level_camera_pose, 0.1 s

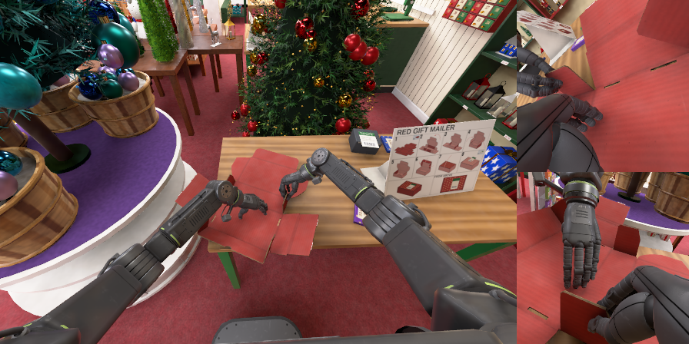R 109 627 419, -12 91 -39, -93 3 36, 0, tips 14 34 104, 18 43 106, 7 44 105, -11 43 103, -24 40 92. L -22 674 368, 2 100 1, -98 2 -21, 81, tips 13 7 103, 18 -89 104, 3 -90 105, -11 -90 102, -23 -88 86. Base. Head -3 49. Camera 687, 0 75 66, 100 0 0
R527657355488591461407503536000t500500500i500500500m500500500r500500500l500500500 L494668342502600501402502479081t500500500i500500500m500500500r500500500l500500500 B500500500 E500500

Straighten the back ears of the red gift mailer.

R527655353493596473407503538000t506538472i497474485m497489494r502492496l500499500 L495669342503600501402503480081t500498500
